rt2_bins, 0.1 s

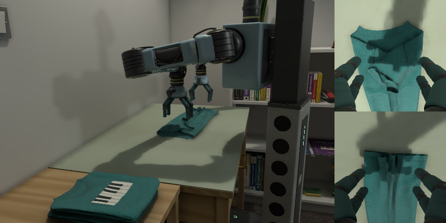R 421 -285 85, 0 0 -100, -98 -21 0, 82, tips 18 -50 131, 19 49 131, -19 49 132, -19 -49 131. L 345 69 85, -1 0 -100, 99 13 -1, 97, tips 19 57 131, 19 -57 131, -19 -57 131, -19 57 131. Base. Camera -332 1096 413, 56 -79 -25, -82 -58 -3

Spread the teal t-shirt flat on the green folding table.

0 128 127 120 128 128 128 66 128 128 128 128 128 128 128 128 128 128 128 128 128 129 120 128 128 123 32 128 128 128 128 128 128 128 128 128 128 128 128 128 128 128
